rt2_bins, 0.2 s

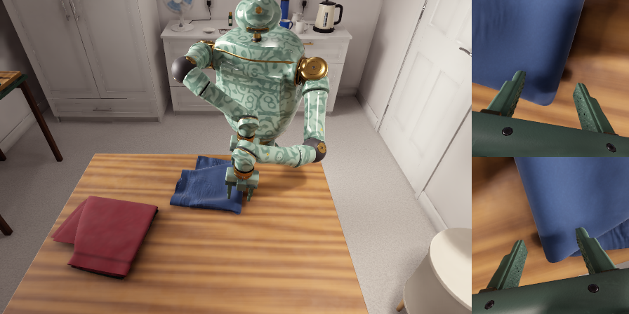R 369 61 45, 3 -9 -100, 34 -94 10, 63. L 546 128 46, 2 -10 -99, -35 93 -10, 62. Base. Camera 1237 433 866, -70 -32 -64, -42 91 0

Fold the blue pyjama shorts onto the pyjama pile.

0 128 129 120 128 128 128 110 128 130 120 127 128 129 109 128 128 128
